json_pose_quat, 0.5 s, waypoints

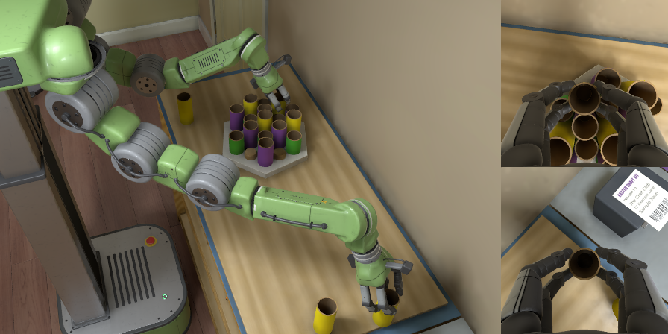R 622 -658 103, 32 -34 -88, -74 -68 0, 33, tips 18 -24 147, 18 24 148, -18 25 147, -18 -24 148. L 626 44 129, 40 6 -91, 12 -99 -1, 26, tips 19 20 146, 18 -21 146, -18 -23 146, -18 23 146. Base. Camera 146 -1099 1165, 22 64 -74, 95 -32 0
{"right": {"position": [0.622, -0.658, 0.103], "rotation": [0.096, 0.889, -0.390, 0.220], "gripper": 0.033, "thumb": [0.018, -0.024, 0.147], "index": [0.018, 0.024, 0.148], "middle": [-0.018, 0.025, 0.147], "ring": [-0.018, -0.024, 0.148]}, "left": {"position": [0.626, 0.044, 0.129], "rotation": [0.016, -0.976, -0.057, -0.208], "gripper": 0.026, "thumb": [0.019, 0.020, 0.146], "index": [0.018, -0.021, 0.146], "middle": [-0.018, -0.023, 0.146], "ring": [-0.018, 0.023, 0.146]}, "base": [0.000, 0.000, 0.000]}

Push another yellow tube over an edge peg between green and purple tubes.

{"right": {"position": [0.622, -0.658, 0.132], "gripper": 0.013, "thumb": [0.018, -0.013, 0.143], "index": [0.018, 0.009, 0.142], "middle": [-0.018, 0.009, 0.142], "ring": [-0.018, -0.008, 0.142]}, "left": {"position": [0.625, 0.043, 0.116], "rotation": [0.016, -0.977, -0.056, -0.206], "gripper": 0.010, "thumb": [0.018, 0.011, 0.144], "index": [0.018, -0.008, 0.142], "middle": [-0.018, -0.009, 0.141], "ring": [-0.018, 0.009, 0.142]}}
